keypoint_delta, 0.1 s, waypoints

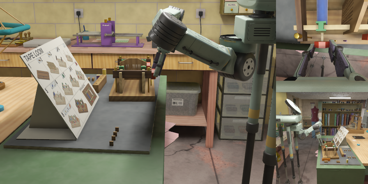R 78 333 1378, -30 95 -6, 3 7 100, 42. Base. Camera 1306, 0 29 96, 100 0 0

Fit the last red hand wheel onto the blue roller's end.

R496500500499501509499499491 B499500500
